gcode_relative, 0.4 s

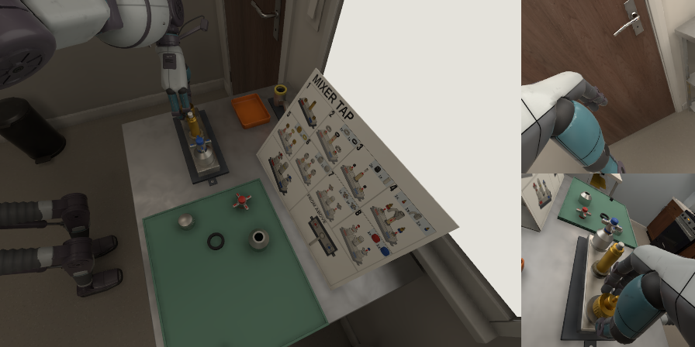R 728 -4 79, 1 1 -100, -39 -92 -1, 40, tips 21 28 153, 34 88 155, 9 89 155. L 706 476 205, 0 0 -100, -100 0 0, 119, tips 22 14 152, 30 -130 154, 6 -130 154. Base. Camera 691 -611 618, 23 47 -85, 91 -41 2

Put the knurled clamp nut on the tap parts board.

T1 G91 G1 X-0.2 Y-0.7 Z0.0 A0.0 B0.0 C17.1 S18.8
T1 M100 (thumb) -0.1 4.9 0.0
T1 M100 (index) 0.0 -3.1 0.0
T1 M100 (middle) 0.0 -5.8 0.0
